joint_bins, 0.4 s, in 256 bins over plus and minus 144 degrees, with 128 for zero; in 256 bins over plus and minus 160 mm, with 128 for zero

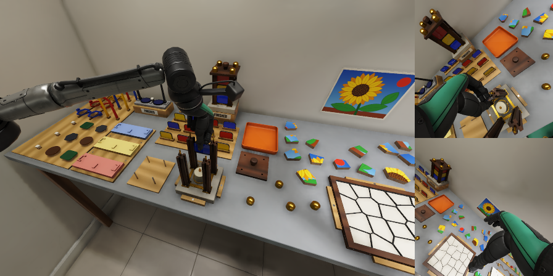R joints 128 80 -66 109 -87 104 -151, 408 -363 418, 1 0 -100, 100 -1 1, 96, tips 15 -12 123, 21 106 124, 4 106 125, -13 107 122, -28 104 102. L joints 99 43 -84 110 76 -83 56, 481 85 137, -30 5 -95, -93 20 30, 1, tips 14 -37 124, 23 -54 125, 6 -53 125, -10 -43 56, -22 -42 51. Torso joints 209. Base. Head 9 33. Camera 161 14 462, 72 13 -68, 15 -99 -2

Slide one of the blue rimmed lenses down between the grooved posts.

128 128 128 128 128 128 128 255 128 128 128 128 128 128 128 128 128 128 128 128 128 128 128 124 125 126 121 130 129 125 0 128 128 128 128 127 129 128 128 128 128 129 129 128 128 129 127 128 128 128 128 128
